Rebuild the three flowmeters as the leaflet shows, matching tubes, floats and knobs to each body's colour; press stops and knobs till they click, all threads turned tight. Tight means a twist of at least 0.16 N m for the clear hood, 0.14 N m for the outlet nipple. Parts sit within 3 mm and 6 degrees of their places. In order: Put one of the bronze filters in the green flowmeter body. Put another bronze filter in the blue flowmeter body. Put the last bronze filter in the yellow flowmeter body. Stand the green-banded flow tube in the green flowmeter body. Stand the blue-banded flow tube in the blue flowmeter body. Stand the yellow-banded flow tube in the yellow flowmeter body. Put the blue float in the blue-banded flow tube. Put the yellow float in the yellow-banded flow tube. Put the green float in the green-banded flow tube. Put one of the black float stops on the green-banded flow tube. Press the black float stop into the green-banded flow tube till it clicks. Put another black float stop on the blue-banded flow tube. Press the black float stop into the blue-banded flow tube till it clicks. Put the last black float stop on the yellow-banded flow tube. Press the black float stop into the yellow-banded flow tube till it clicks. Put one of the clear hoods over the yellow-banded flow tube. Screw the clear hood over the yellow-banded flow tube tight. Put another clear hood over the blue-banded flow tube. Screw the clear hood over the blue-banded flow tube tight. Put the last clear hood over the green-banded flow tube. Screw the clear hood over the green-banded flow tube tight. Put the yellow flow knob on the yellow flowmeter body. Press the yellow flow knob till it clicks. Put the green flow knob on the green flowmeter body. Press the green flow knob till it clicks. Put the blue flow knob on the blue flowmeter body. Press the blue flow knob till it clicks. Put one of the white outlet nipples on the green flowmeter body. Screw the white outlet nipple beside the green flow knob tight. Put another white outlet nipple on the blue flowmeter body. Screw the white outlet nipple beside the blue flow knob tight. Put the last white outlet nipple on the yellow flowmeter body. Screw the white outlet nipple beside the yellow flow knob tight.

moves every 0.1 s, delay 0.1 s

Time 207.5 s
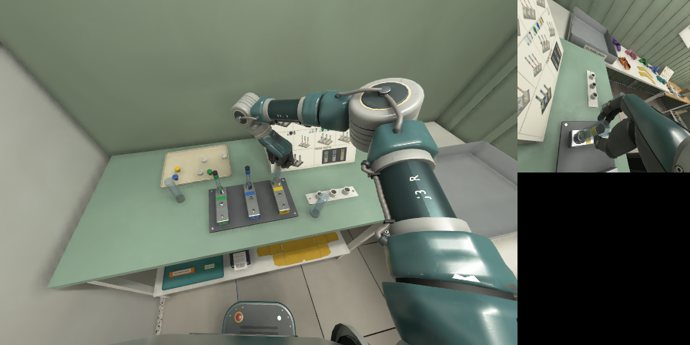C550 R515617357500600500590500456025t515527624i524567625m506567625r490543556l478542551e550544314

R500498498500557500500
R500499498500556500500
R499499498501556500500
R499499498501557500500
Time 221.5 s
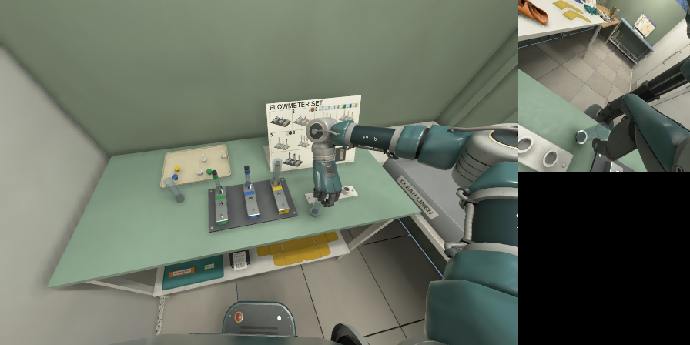C550 R552627328500600500519500402029t515521624i524563625m506567625r490540566l478539559e593552295

Rt501512498i500499499m500496499r500500497l501500498
Rt501510498m500497499
Rt500507499i499496499m500497499r500500497l501501497
Rt500507499i499495499m500495499r500500497
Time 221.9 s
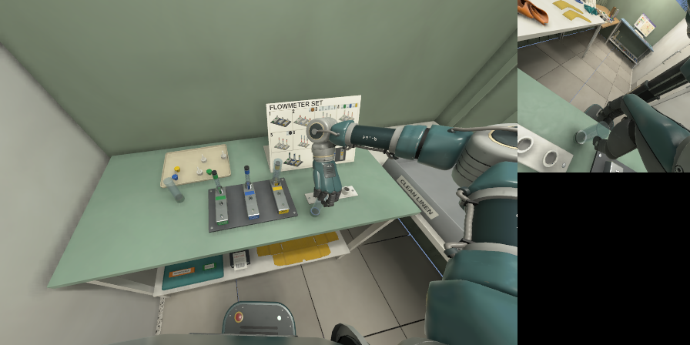C550 R552627328500600500519500402026t515525624i524565625m506566625r490540563l479539557e593552295

Rt500509498i499494498m500494498r500500497l500500498
R499499499t501510498r500500497l500500498
R499494499t501512497i499494498m500494498r500500497l500500498e499493500
R498487499500499500500i499494499l500501498e499490500
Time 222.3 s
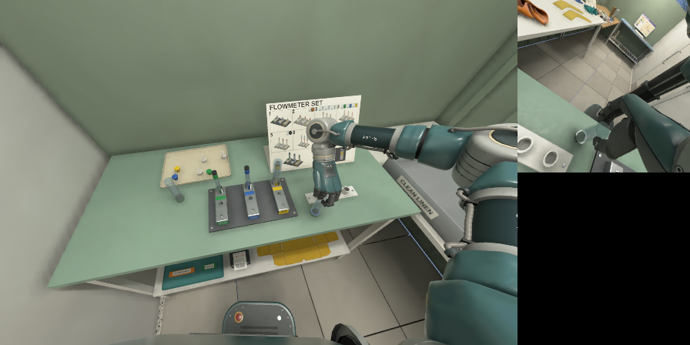C550 R552627328500600500519500402025t515524624i524564625m506565625r490540560l479540554e593552295

R492477501500495500500t501513497r500501497l500501498e495488503
R485470504500490499500l500501498e490487507
R474466508500483499500t501512498e477476514
R465464511500478500500m499493498r499501499l500501499e465467519
